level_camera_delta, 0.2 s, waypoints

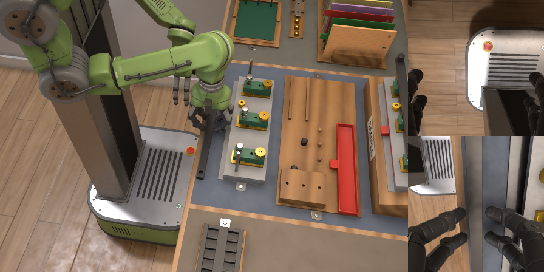R 12 850 621, 0 100 0, 99 0 -17, 23, tips 18 -20 146, 18 20 147, -18 19 146, -18 -19 146. L -75 1090 955, 0 100 0, -16 0 -99, 126, tips 18 74 147, 18 -74 147, -18 -74 147, -18 74 147. Base. Camera 1692, -1 83 56, 100 1 0

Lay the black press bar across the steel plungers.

R499506500500500500501t500500500i500500500m500500500r500500500 B500500500
